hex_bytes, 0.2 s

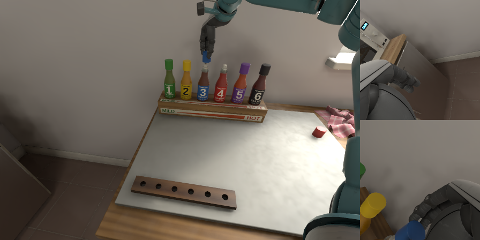R 99 170 604, -1 100 5, -18 -5 98, 24, tips 16 25 124, 25 64 126, 6 65 125. L -485 123 -90, 0 100 0, 58 0 -81, 96, tips 15 12 123, 21 -106 124, 4 -106 125. Base. Head -36 39. Camera 446, 0 63 78, 100 0 0

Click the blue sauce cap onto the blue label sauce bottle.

81E7EF89980180D801E64800800800800800800800800800800800800800800800000800800800800800800800800800800800800800800
